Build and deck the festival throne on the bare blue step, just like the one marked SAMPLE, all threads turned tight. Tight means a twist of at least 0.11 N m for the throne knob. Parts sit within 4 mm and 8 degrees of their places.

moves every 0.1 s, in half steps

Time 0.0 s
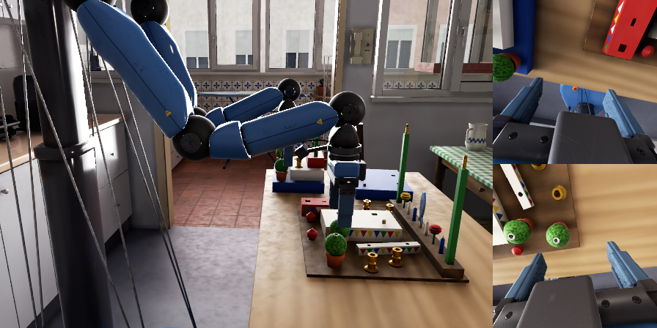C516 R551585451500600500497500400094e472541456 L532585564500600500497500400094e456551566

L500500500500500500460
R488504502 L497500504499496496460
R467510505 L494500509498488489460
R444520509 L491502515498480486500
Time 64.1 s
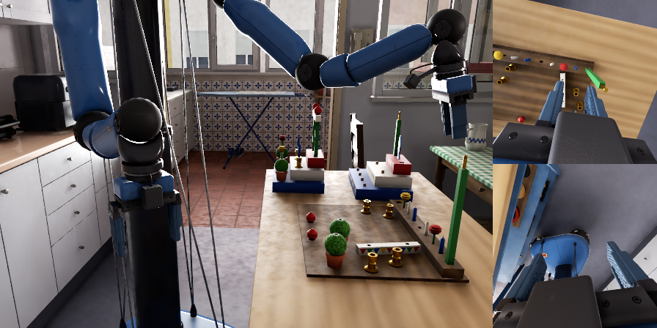C516 R455584415500600500418500443094e410542479 L616543465522598499493501400034e543509513

L476518421
L488524451
L499526482
L503516496
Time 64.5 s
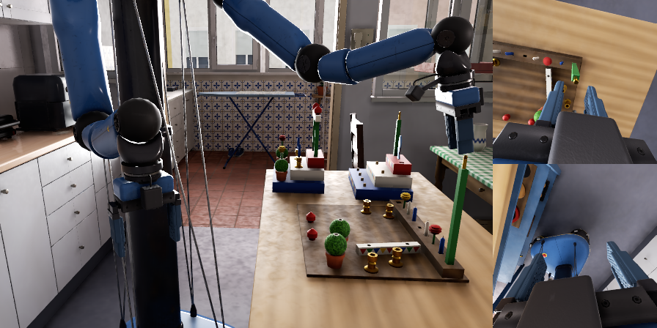C516 R455584415500600500418500443094e410542479 L613548453522598499494501400034e542504507

hold
hold
hold
L504524501
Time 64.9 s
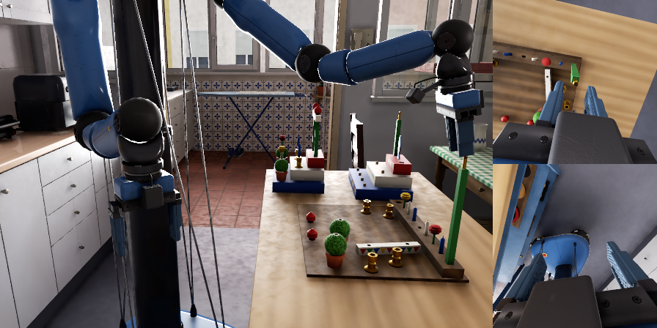C516 R455583415500600500418500443094e410542479 L613549453522598499494500400034e542504507

L510548500
L512556500
L514550500
L510536500
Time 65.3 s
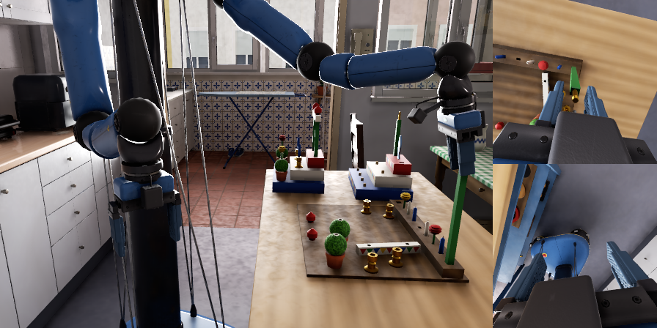C516 R455584415500600500418500443094e410542479 L616560453522598499494501400034e544502507

L504520501
hold
hold
L500498500500500500466
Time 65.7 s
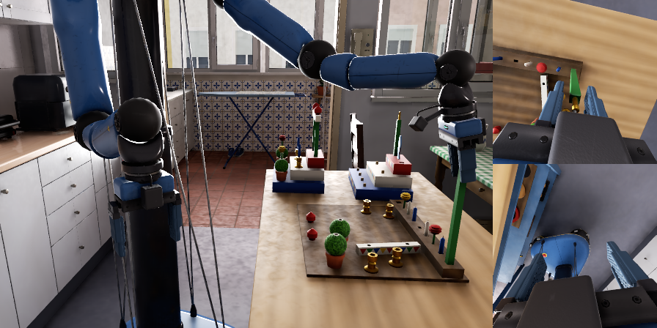C516 R455584415500600500418500443094e410542479 L616563453522598499494500400034e544502507

L500500500
hold
hold
hold
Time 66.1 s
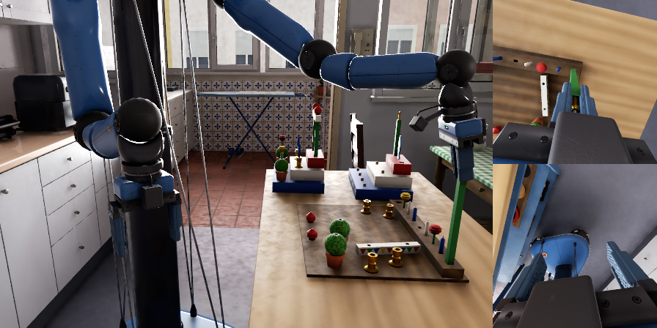C516 R455584415500600500418500443094e410542479 L616563453522598499494500400013e544502507

hold
hold
hold
L500476500
L500454502
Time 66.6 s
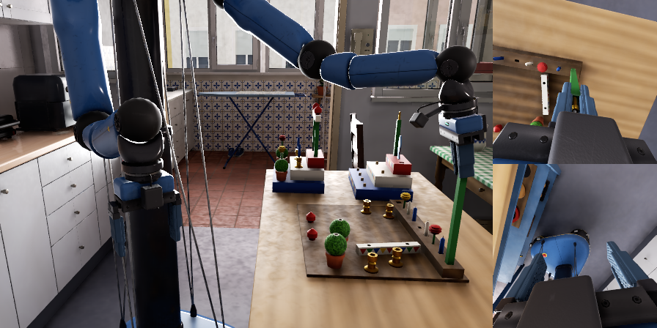C516 R455584415500600500418500443094e410542479 L616561453522598499494500400013e544502507

L503450509498500500500
L507458519499500496500
L519462544497500491500
L529466572496500487500
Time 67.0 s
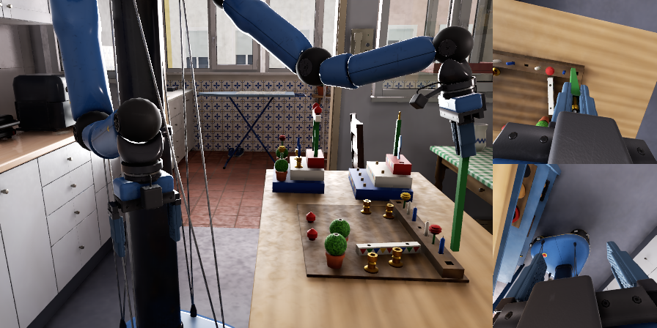C516 R455584415500600500418500443094e410542479 L619550460526596497493499400013e543506510

L532470588496502485500
L533472595498502486500
L531474596498500488500
L529476596496500487500
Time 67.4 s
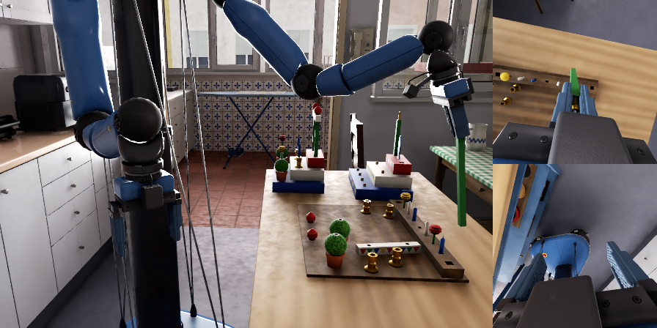C516 R455583415500600500418500443094e410542479 L627544481537593494492497400013e542517523

L527478596498502488500
L525478597500502490500
L524480599499502492500
L522480599499502494500
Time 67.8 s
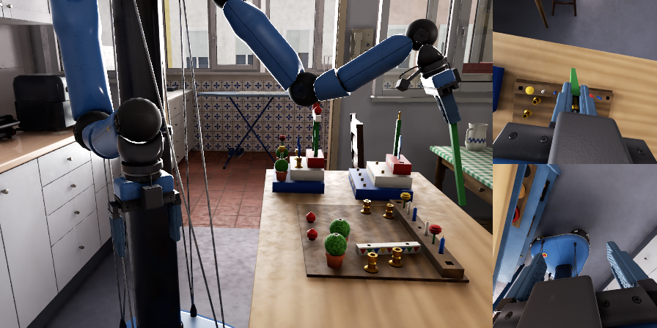C516 R455584415500600500418500443094e410542479 L632540503543590492490496401013e541523534

L520480601499500496500
L518482600498500498500
L516482600500502498500
L514482600502502500500
